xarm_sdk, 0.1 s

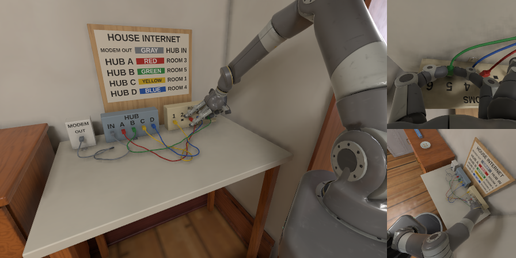R 660 -370 870, 47 -13 -87, 33 95 3, 11, tips 0 -20 158, 30 125 156, 0 14 161, -30 127 155. Base. Camera 164 402 1223, 55 -72 -42, -79 -61 1
arm.set_servo_cartesian([660.2, -370.5, 869.8, 177.9, 29.1, 160.0])
arm.set_gripper_position(60)
arm.move_thumb(0.0, -20.1, 157.6)
arm.move_index(30.3, 125.2, 156.2)
arm.move_middle(0.0, 13.9, 161.0)
arm.move_ring(-30.3, 126.5, 155.2)
base.move(0.0, 0.0, 0.0)

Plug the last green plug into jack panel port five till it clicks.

arm.set_servo_cartesian([665.6, -373.2, 870.7, 178.0, 29.3, 160.1])
arm.set_gripper_position(0)
arm.move_thumb(0.0, -15.5, 155.8)
arm.move_index(30.3, 124.8, 156.9)
arm.move_middle(0.0, 5.7, 156.5)
arm.move_ring(-30.3, 126.7, 155.5)
base.move(0.1, 0.0, 0.0)
